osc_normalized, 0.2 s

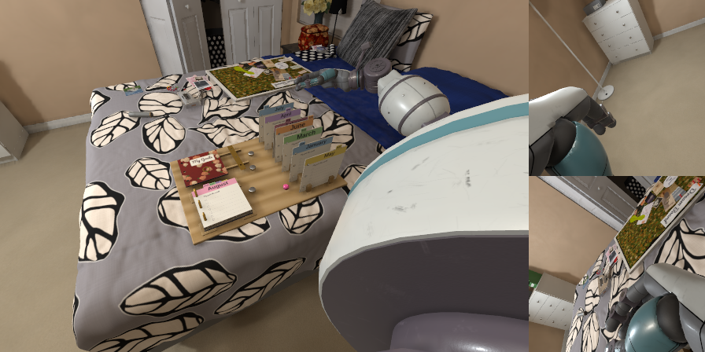R 503 -858 930, 68 72 -14, 65 -68 -33, 9, tips 21 43 153, 33 73 154, 9 73 155. L 788 338 1075, 0 0 -100, -100 0 0, 119, tips 22 14 152, 30 -130 154, 6 -130 154. Base. Head -60 45. Camera 202 -71 1297, 35 -61 -71, -87 -50 0

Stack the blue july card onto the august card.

[-0.009, -0.192, -0.109, -0.065, -0.184, 0.043, 0.84, 0.000, 0.000, 0.000, 0.000, 0.000, 0.000, 0.000, 0.000, 0.000, 0.000, 0.000, 0.000, 0.000, 0.000, 0.000, -1.00, 0.000, 0.000, 0.000, 0.000, 0.000, 0.000, 0.000, 0.000, 0.000, 0.000, 0.000, 0.000, 0.000, 0.000]
